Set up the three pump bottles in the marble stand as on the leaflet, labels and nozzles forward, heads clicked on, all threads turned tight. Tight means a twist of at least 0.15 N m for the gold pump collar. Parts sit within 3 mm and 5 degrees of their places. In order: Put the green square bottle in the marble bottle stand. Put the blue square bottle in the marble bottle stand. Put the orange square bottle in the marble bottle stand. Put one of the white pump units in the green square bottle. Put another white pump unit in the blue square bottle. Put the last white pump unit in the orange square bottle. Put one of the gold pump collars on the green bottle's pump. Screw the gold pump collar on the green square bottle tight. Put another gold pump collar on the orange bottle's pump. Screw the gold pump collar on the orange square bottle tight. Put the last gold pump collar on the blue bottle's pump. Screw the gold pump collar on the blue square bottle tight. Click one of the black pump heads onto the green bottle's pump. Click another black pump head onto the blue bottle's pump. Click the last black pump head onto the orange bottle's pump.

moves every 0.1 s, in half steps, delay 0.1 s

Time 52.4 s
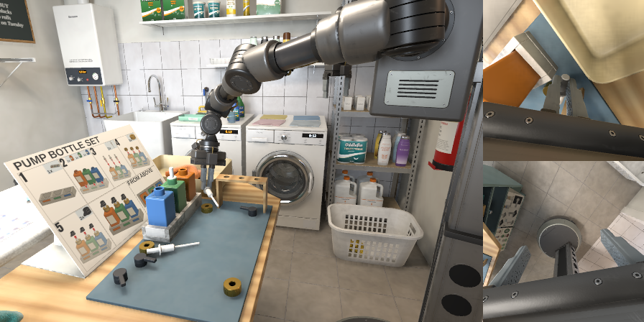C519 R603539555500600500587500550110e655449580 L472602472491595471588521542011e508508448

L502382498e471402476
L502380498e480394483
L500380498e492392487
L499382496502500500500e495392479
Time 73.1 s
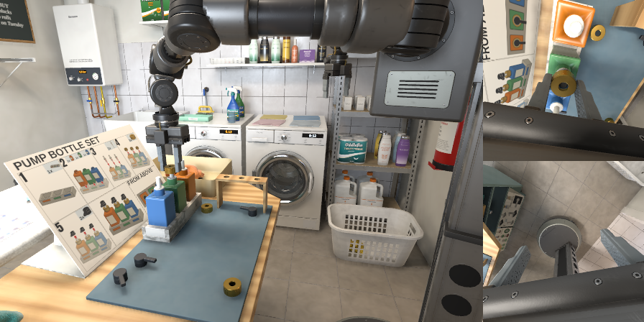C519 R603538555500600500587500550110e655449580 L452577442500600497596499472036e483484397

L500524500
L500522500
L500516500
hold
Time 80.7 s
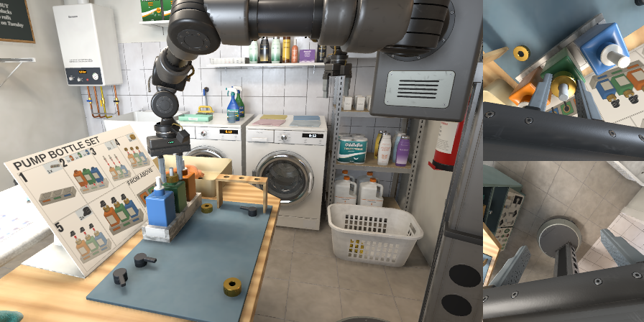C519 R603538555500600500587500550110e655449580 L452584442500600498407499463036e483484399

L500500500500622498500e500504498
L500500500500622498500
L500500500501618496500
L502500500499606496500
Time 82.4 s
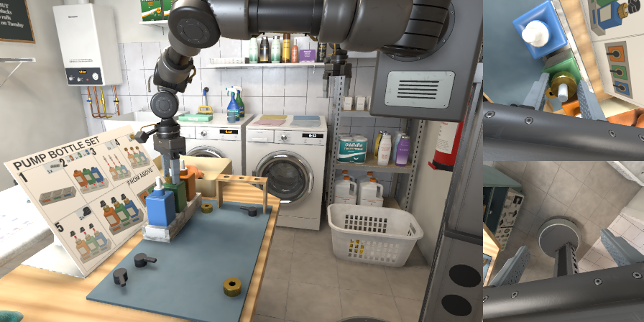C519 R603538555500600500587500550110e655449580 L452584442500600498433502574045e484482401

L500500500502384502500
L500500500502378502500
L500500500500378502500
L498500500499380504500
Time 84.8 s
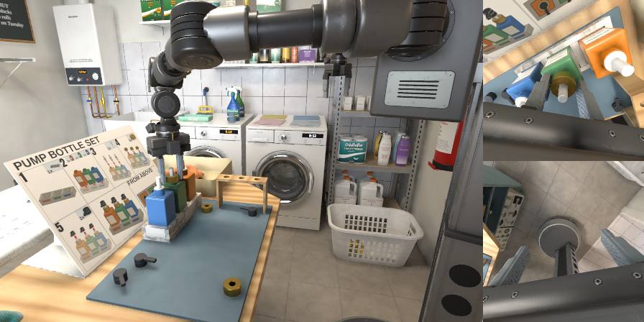C519 R603539555500600500587500550110e655449580 L452584443500600497582502558037e483493397

hold
hold
L500500498500518500500
L500500498500550498500e500488502
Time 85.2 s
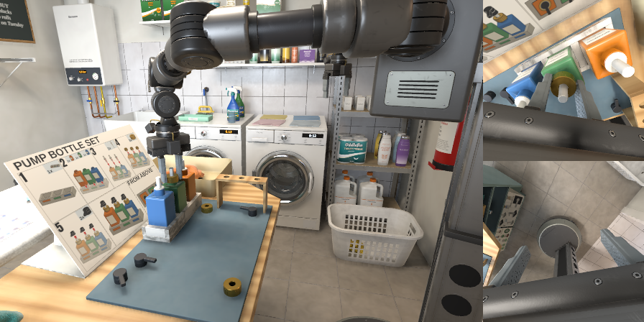C519 R603538555500600500587500550110e655449580 L452584443499600497582502558036e483493397

L500500498500584498500
L500502500498608498500
L500502500498620498500e498474514
L500502500498626498500
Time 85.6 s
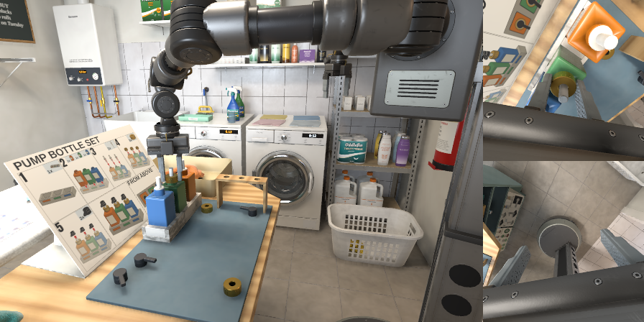C519 R603538555500600500587500550110e654449580 L452584442499600498600501502036e483490397

L500502500501628496500
L502502498499628496500
L502502498499626496500e501492506
L500500498499626496500e500502502
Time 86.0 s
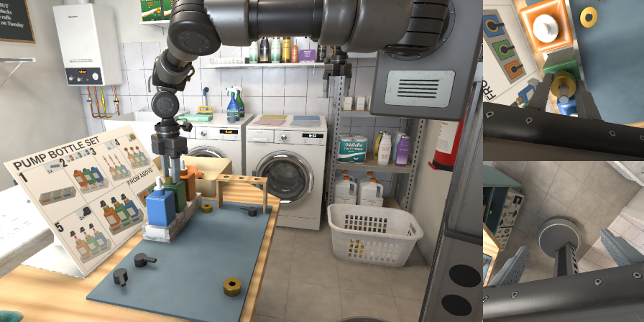C519 R603539555500600500587500550110e654449580 L452584443499600498566499425036e483485399

L500500498499626496500
L500500498499624496500e500504502
L502502498498626498500
L502502498498628498500e500506500
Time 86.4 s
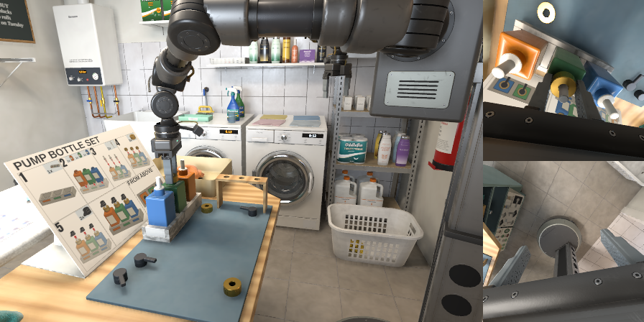C519 R603538555500600500587500550110e655449580 L452584443499600498486498401036e483485399

L502502498498628498500
L500502498498624498500e503500508
L498500500498626498500e499500504
L498500500498628498500e500506502
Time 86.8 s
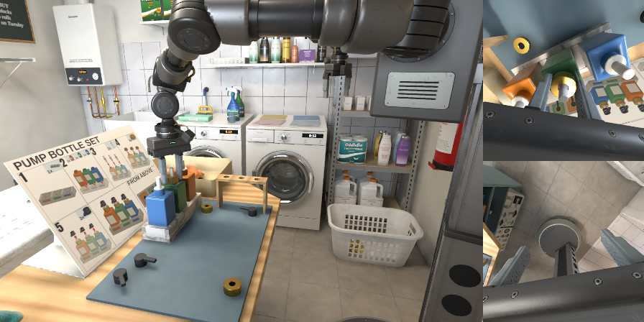C519 R603538555500600500587500550110e655449580 L452584442500600498416499446036e483484399

L498500500498614498500
L500502498498586498500e498498502
L502500500500560498500
L502500500500536500500
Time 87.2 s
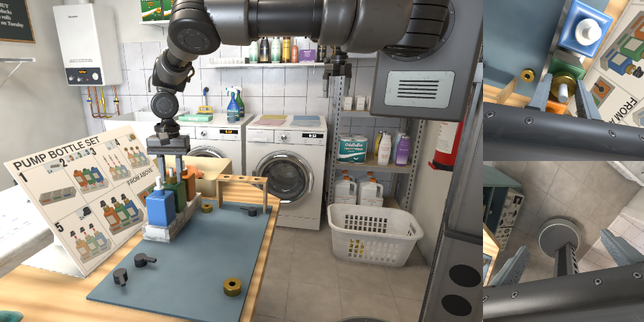C519 R603538555500600500587500550110e655449580 L452584442499600498401500514036e483484400

L502500500500526500500e500504498
L500500500500520498500
L500500500500520498500
L500500500500520498500
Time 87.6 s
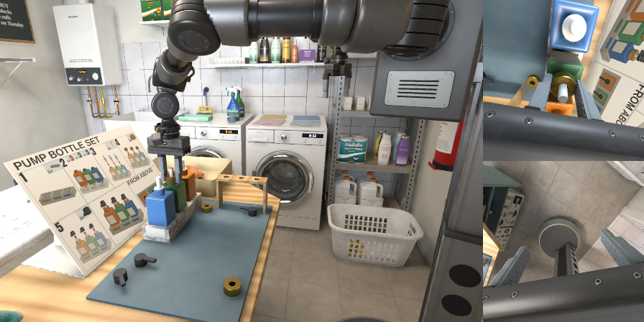C519 R603539555500600500586500550110e654449580 L452584442499600498405500532036e483485399

L502500500500520500500
L502500500500520498500
L502500500498520498500
L502500500498520498500
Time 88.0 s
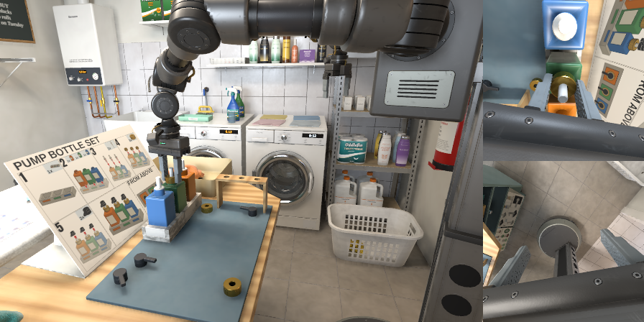C519 R603538555500600500587500550110e655449580 L452584442499600498410500544036e483484400

L502500498500520500500
L500500498500520500500
L500500498500522498500
L500500500500522498500
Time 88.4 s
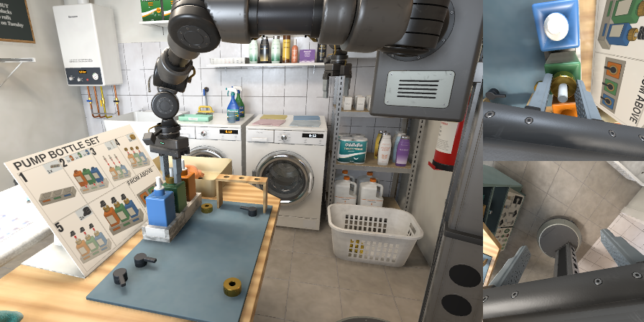C519 R603539555500600500587500550110e655449580 L452584442499600498417501556035e483483400

L500500500500520498500
L500500500500494500500
hold
hold
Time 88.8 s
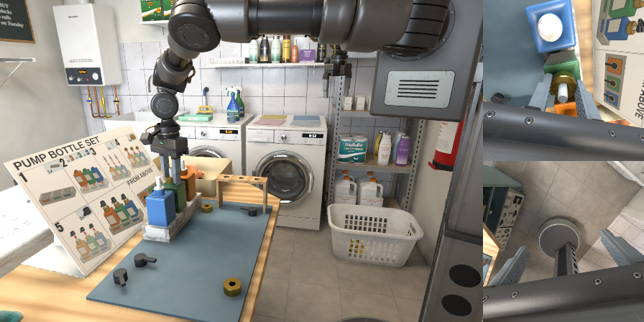C519 R603538555500600500587500550110e655449580 L452584442499600498419501559035e483483401

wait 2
L500500498500500500510
L500500498500500500509
hold
L500500500
L500492500
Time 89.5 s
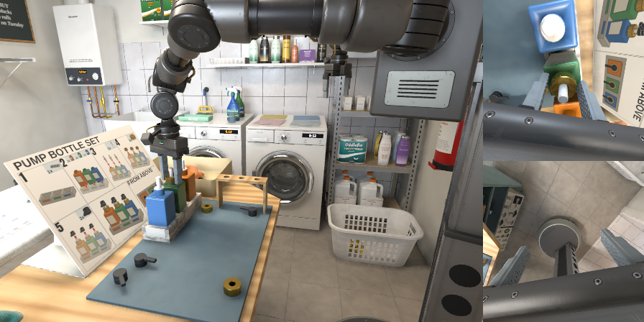C519 R603538555500600500587500550110e655449580 L452584442500600498419501559045e483483400

L500470500e499492490
L503444496500496500500e500476484
L508420487496490499500e501458476
L521420465490480501472e502450468
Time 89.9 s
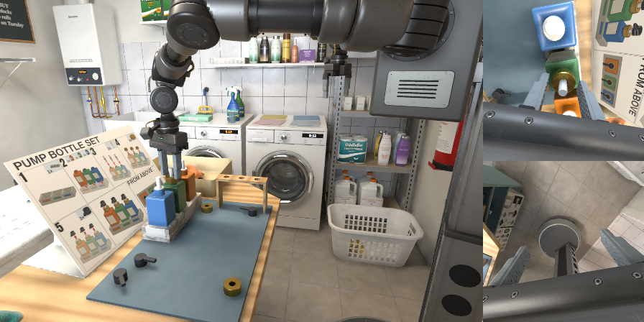C519 R603539555501600500587500550110e655449580 L452579442500600498418501558044e483481398

L539446435482460499500
L557480409476446497500
L563496400475438494500e502482456
L563500398475438494500e504480460
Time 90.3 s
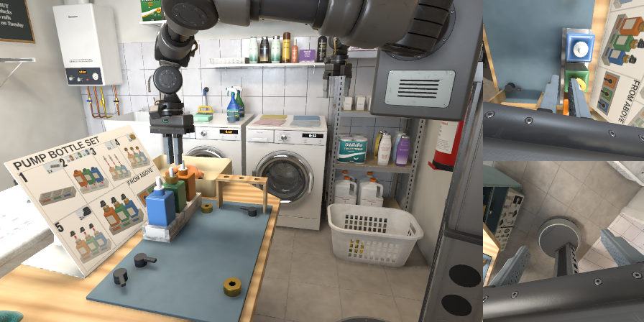C519 R603539555500600500587500550110e654449580 L459568431501599488407506537016e483474390

L565498396472436498500e505476462
L567498398472438500500e504488456
L567498398469440502500e505486464
L567504396467440502500e504494468
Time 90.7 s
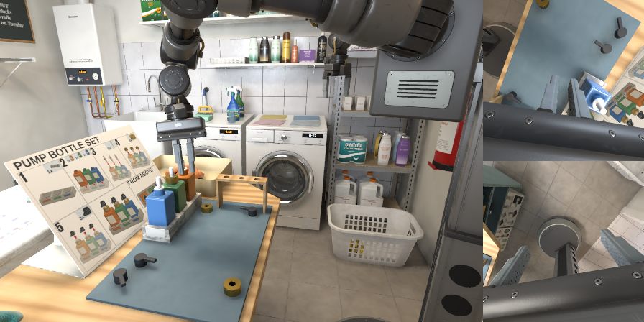C519 R603538555500600500587500550110e655449580 L471568411510596473401509494016e484470382

L562518402467442502500e502510474
L554542415470450500500
L538572443480466499500
L523596467488482498500
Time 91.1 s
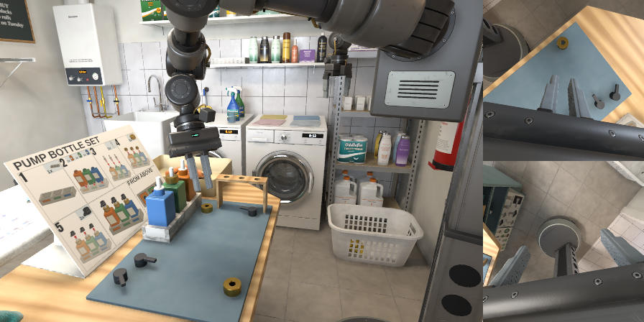C519 R603538555500600500587500550110e655449580 L483571392522589460411502455016e484472375

L513608482
L513610482498498500500
L518604470
L523592463
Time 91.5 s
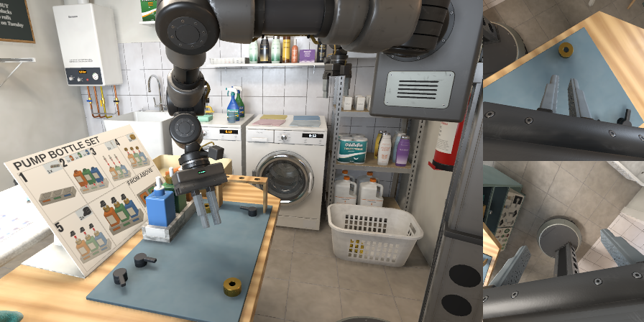C519 R603538555500600500587500550110e655449580 L487591386526586457415500448016e483487378

L521572465e508560473
L516550474e508550473
L508526487
hold
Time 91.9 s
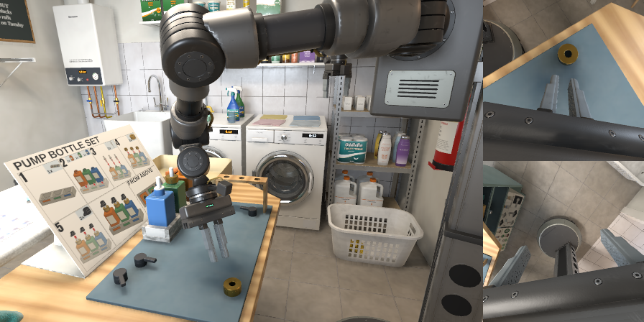C519 R603538554500600500587500550110e655449580 L491607380526586457415500448016e484499374

hold
L502498500
hold
L503512492
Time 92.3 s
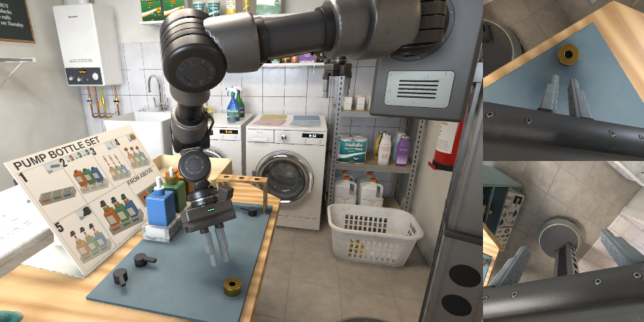C519 R603539555500600500587500550110e655449580 L491608379526586457415500448016e484500373

L506526485
L511532481
L513530480e509530477
L513518478e510522469
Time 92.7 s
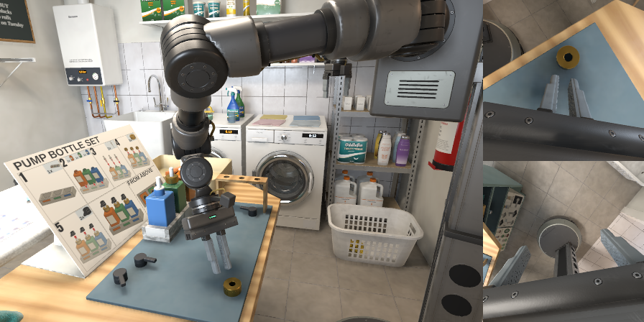C519 R603538555500600500587500550110e655449580 L492612377526586457415500448016e484503373

L516508474
L516502474
L515500476
L508496489
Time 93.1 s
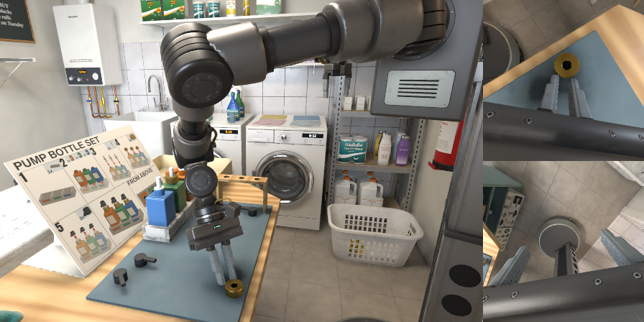C519 R603538555500600500587500550110e654449580 L495614372526586457415500448016e486506367

L497492506
L487486520
L482480530
L481478532
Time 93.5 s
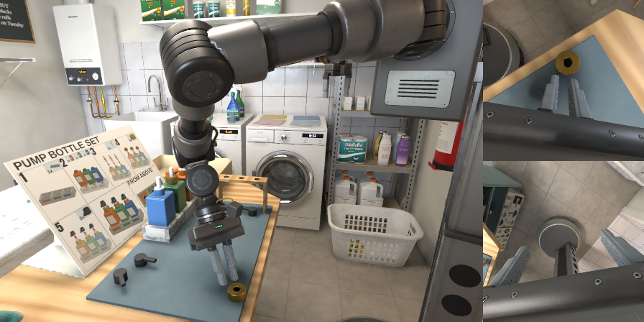C519 R603538555500600500587500550110e654449580 L495613372526587457415500448016e486505367

L482478530
L487486520
hold
hold
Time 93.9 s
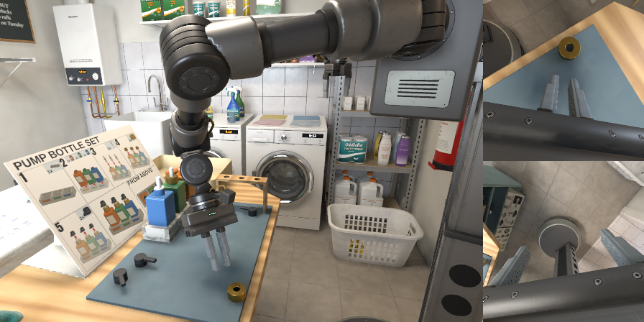C519 R603539555500600500587500550110e654449580 L492609378526587457415500448016e485503371

hold
hold
L502498498501484508538
L505498495501466518500
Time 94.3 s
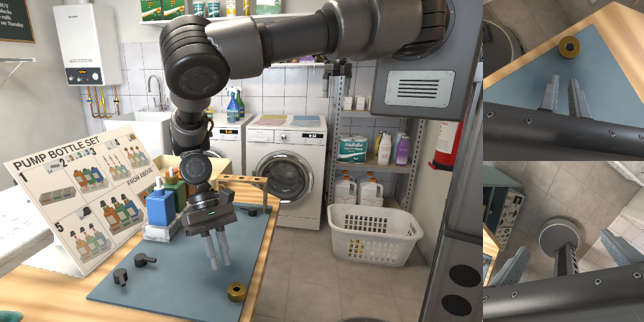C519 R603538555500600500587500550110e654449580 L492609378526587457415500447016e485503371

L508498489502444529500
L510498485501430535500
L510496483499420538500
L511496481495416538500e524490431
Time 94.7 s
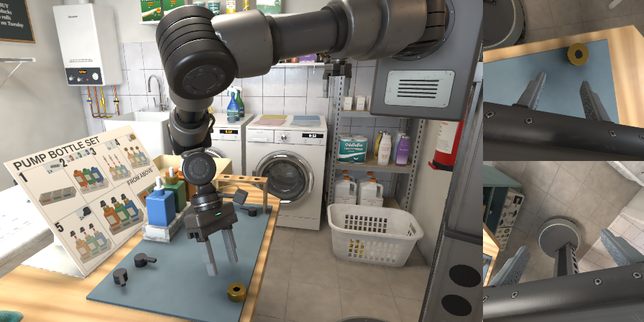C519 R603538555500600500587500550110e654449580 L493608376523592468444486419054e487502360

L510496483495414536500e522488441
L510496485497414534500
L510496483500412530500
L511496481502412527500
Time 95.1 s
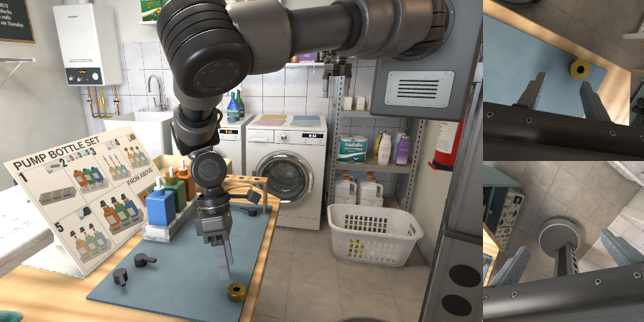C519 R603539555500600500587500550110e655449580 L495608373516596477502477403054e492500347

L511496481503410525500
L510494483505410523500
L510494483507410521500
L510494483508412517500
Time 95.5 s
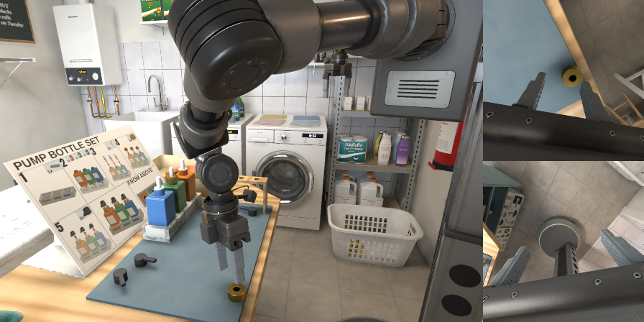C519 R603538554500600500587500550110e655449580 L497607369510599488561485423054e499499334

L512496484508410515500
L510496483508414515500
L508496485508428513500
L506496489507446509500
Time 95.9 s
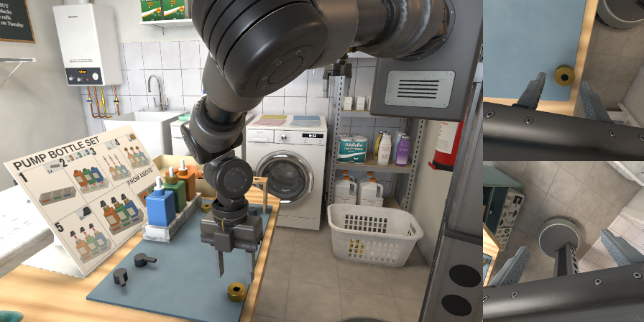C519 R603538555500600500587500550110e655449580 L499606366503600498596497471054e508497323

L503498494503470505500
L500498500502488502500
hold
hold
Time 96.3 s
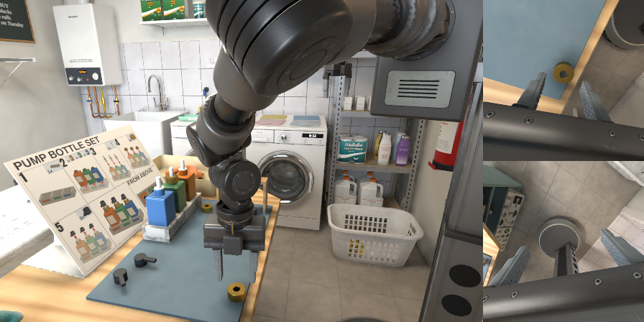C519 R603538555500600500587500550110e655449580 L499605365500600500599501490054e511496319

hold
L500520500
L500540500
L502552500e476516527
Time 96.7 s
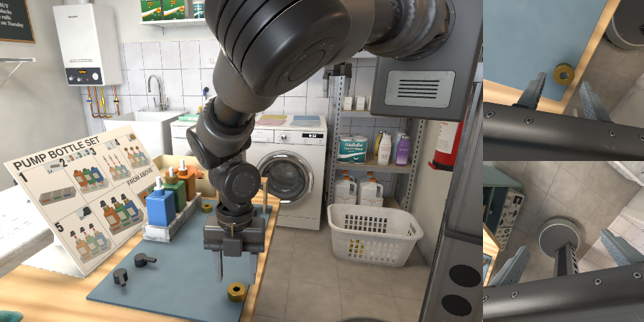C519 R603538555500600500587500550110e654449580 L500608365500600500599500489054e511497319

L502550500498502500500e476516527
L498530500
L500512498
hold
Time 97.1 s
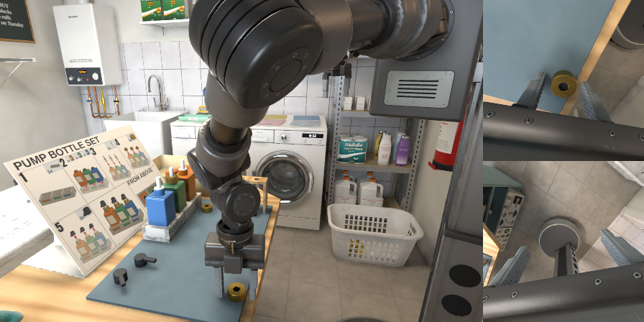C519 R603539555501600500587500550110e655449580 L499616365500600499599500489054e507500324

L502498500500500500469
hold
hold
hold
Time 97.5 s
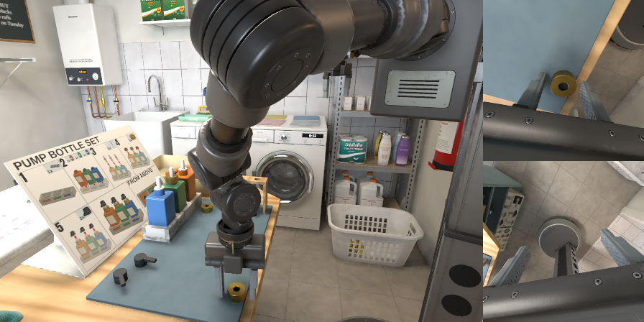C519 R603538555500600500587500550110e654449580 L500616365500600500599500489046e507500324

hold
hold
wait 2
L500478500
L499454504500498500500
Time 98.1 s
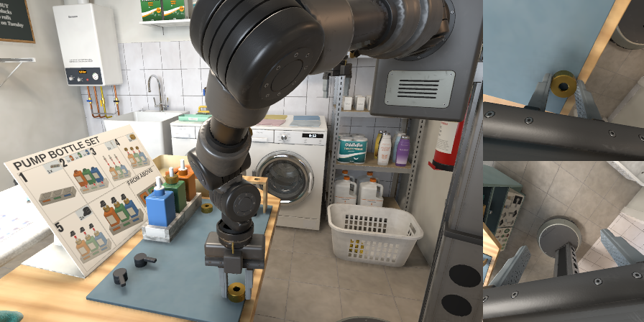C519 R603538555500600500587500550110e654449580 L500616365500600500599500489036e507500324

L494428515500492500500
L485418532500486500500
L471432561500474498500
L460450583500464498500
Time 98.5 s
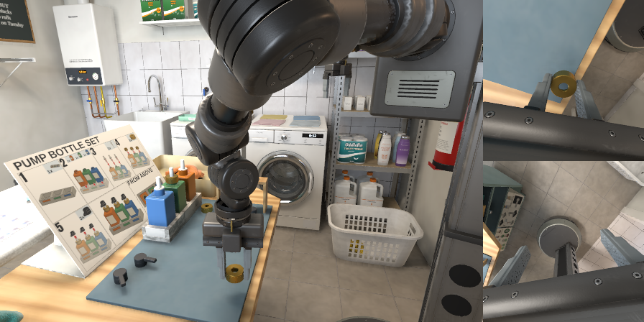C519 R603538554500600500587500550110e654449580 L498604368499600500600501493036e509496321

L454464597498460498500
L454466599498460500500e435494586
L454466601500460500500
L456466599500458500500
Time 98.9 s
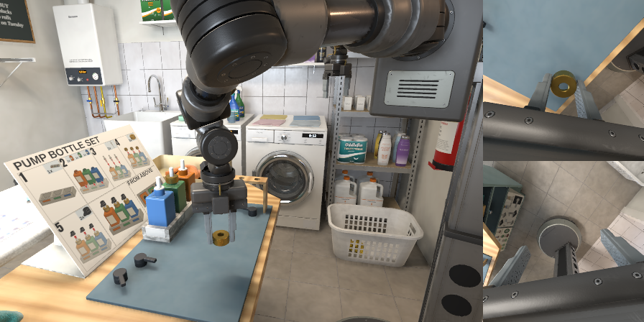C519 R603539555501600500587499550110e654449580 L490595385500600500598500519036e499495334

L456466599500458500500
L456466597500458500500
L454466599500460500500
L454466599500460500500e467482594
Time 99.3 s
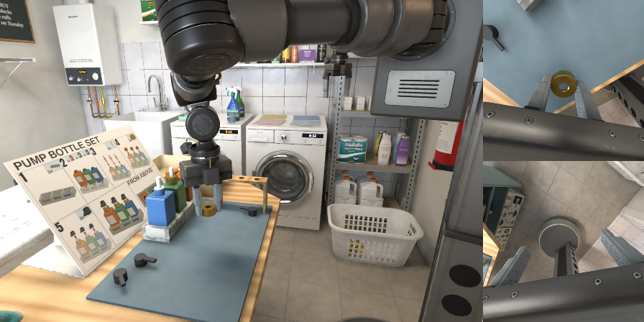C519 R603538555500600500587500550110e654449580 L482588405500600500589500546036e489494351

L456466599500460500500e470470599
Re500500498 L456466597500458500500e476462602
L456466597500458500500e482456602
L456464597500460500500e490468604
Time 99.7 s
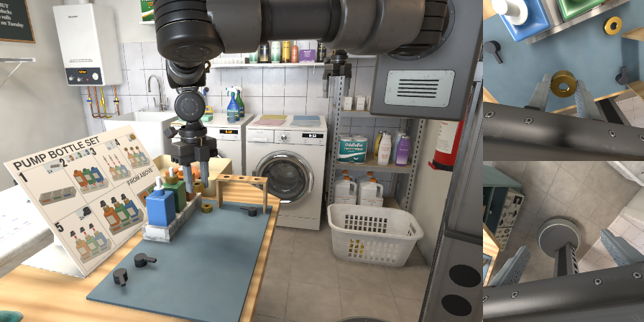C519 R603539555501600500587500550110e654449580 L473582424501600500572500569036e484489371

L454464599500460502500e494476602
L456466597500460500500e500486601
L456466597500460500500e507476608
L457470593500460500500e513482609
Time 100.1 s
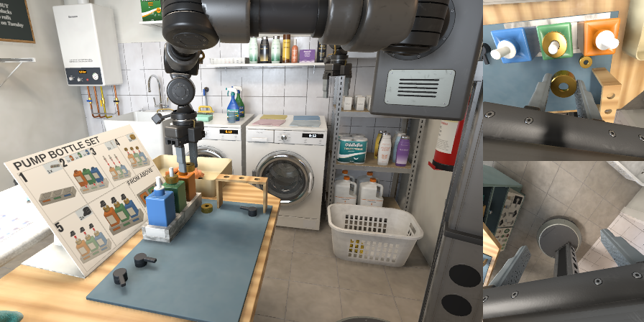C519 R603538555500600500587500550110e654448580 L464574444501600500550500586036e483483391

L465484576500468502500e515494593
L476500553500478502500
L486508528502488502500
hold
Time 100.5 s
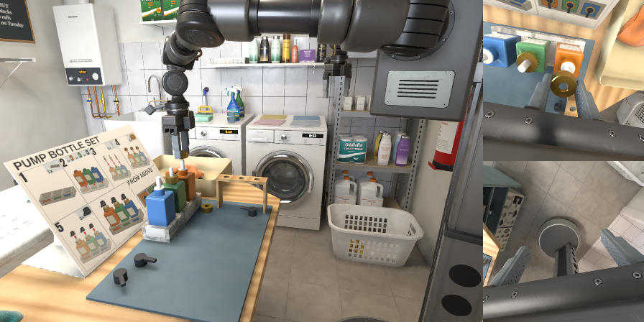C519 R603539555500600500587500550110e654449580 L457571460501600500529500596036e485482410

hold
hold
hold
L504512501498500498500
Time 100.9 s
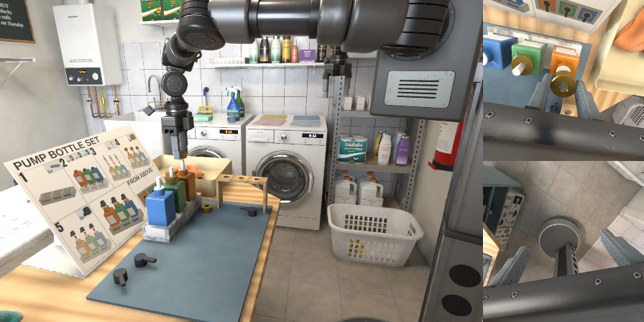C519 R603538554500600500586500550110e654449580 L456572461501600501527499596036e486482411

L504526499496500497500
L505536497
L500536498
L500532498
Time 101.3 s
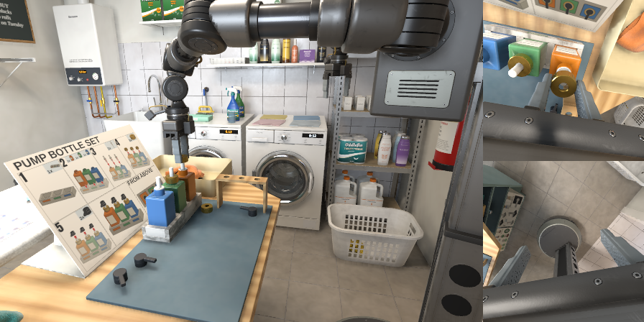C519 R603539555500600500587500550110e654449580 L457576461502600499527501596036e486485413

L500528500
L502524500
L502522500
L500512500
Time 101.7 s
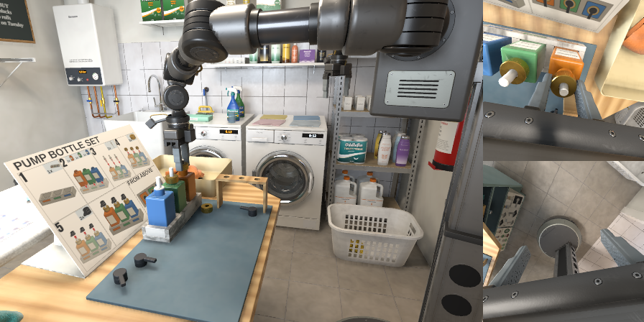C519 R603538555500600500587500550110e654449580 L457582461502600499528501596036e486489414

L500506498
hold
hold
hold
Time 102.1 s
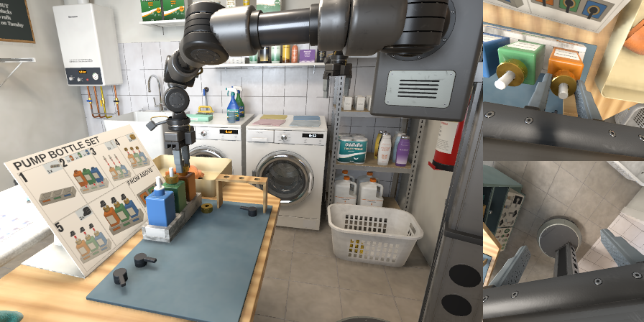C519 R603538555500600500587500550110e654449580 L457583461501600499528500596036e486490414

L498500500500500500500
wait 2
L500500500
hold
L500502500500524500500
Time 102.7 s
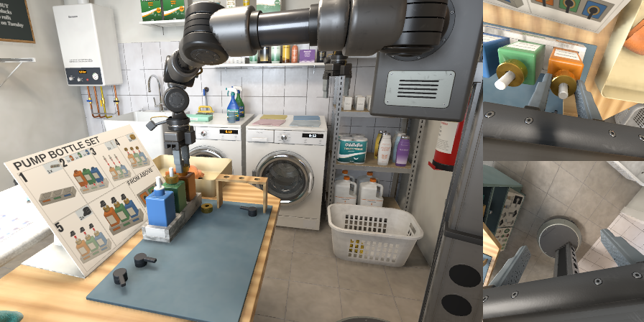C519 R603538555500600500587500550110e654449580 L457583461501600499528500596036e486490414

L500504498500558498500
L500506498502592498500
L502506498502614498500
L502506500502626498500
